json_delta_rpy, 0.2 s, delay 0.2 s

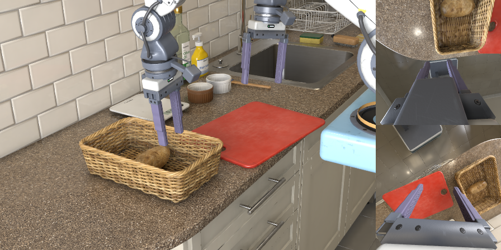R 677 -146 227, 0 16 -99, 57 81 13, 80. L 728 155 189, -1 -11 -99, 0 -99 11, 44. Camera 114 923 641, 54 -73 -40, -81 -58 -4

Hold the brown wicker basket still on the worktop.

{"right": {"position": {"x": 26.8, "y": 25.7, "z": -8.3}, "rotation": {"roll": 2.0, "pitch": 0.6, "yaw": -7.5}}, "left": {"position": {"x": 7.5, "y": 0.3, "z": -17.2}}}
